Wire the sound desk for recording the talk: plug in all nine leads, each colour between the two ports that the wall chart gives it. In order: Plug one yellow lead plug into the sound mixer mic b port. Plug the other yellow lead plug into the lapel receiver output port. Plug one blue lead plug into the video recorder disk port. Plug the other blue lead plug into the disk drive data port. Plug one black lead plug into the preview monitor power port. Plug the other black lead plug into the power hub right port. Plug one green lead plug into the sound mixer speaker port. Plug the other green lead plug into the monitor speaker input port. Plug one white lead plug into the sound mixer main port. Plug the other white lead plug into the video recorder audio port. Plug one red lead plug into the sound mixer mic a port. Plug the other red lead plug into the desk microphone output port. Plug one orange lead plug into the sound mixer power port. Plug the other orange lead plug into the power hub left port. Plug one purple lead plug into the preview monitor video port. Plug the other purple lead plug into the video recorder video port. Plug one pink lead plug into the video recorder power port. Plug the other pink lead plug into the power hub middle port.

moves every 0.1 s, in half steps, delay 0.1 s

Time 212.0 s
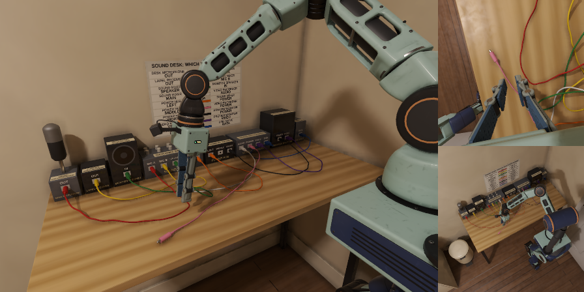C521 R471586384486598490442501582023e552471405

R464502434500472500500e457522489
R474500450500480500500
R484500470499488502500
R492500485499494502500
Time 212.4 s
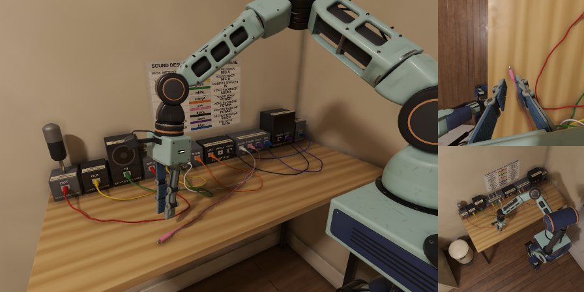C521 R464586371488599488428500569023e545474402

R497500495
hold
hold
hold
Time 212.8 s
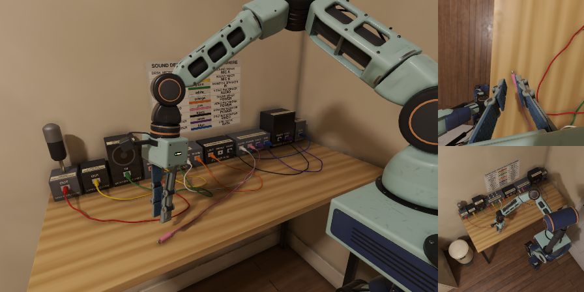C521 R463586370488598487427500568023e544475402

R502516507
R503536511
R505554512
R505560512
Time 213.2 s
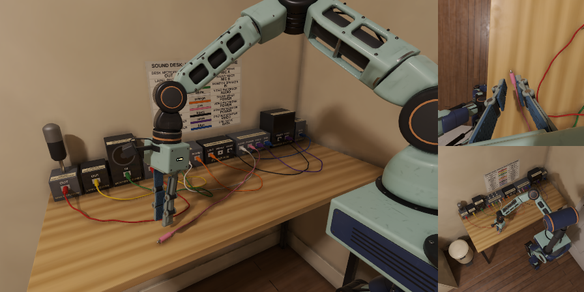C521 R464593372488598487427500568023e543478404

R504552508
R501540503
R500528500
R500520500
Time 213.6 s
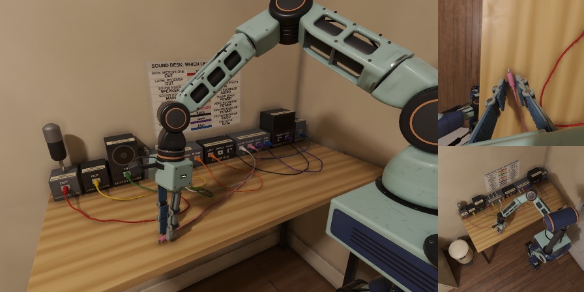C521 R464603373488598487427500568023e540482404

R500510500
hold
hold
R500504500500500500490
R500502500500500500490
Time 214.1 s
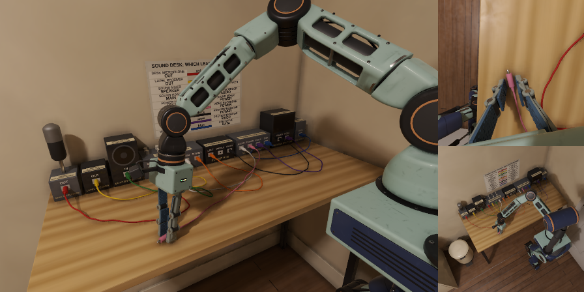C521 R464604373488598487427500568023e539483404

R500502500500500500490
R500502500500500500486
hold
hold
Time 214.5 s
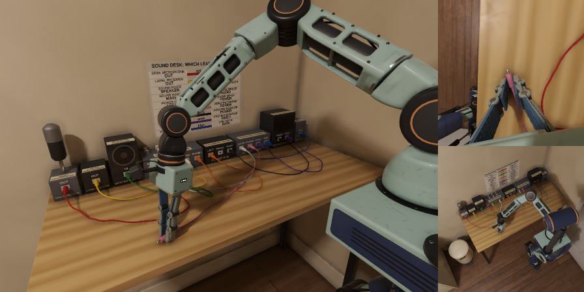C521 R464604373488598487427500568012e539483404

hold
hold
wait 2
R503480509500506500500
R508458521500512500500e527476506
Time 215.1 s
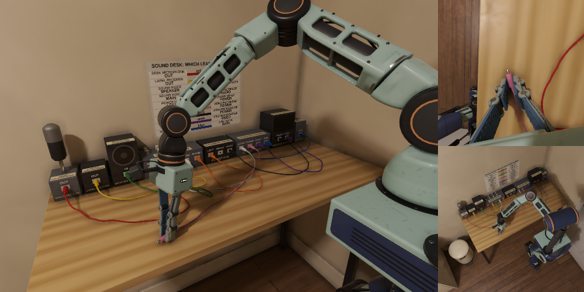C521 R465604373488598487427500569012e540481404

R511432531500520500500
R513416540498526499500
R516416549499530497500
R519426558499534497500
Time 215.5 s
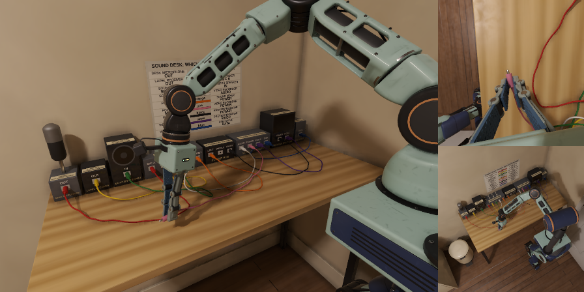C521 R467588380485598489440500580012e551471404

R523446562500536500500
R526464565500536500500
R527480567501536498500
R529490568501538498500
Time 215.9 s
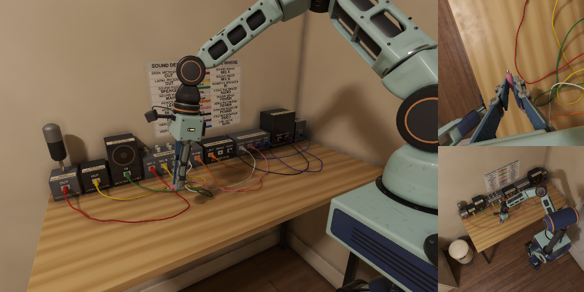C521 R472577394483598493464500593012e561464403

R529492570500538500500
R530492570500538500500e529490503
R529494570501538498500
R529498570501538498500
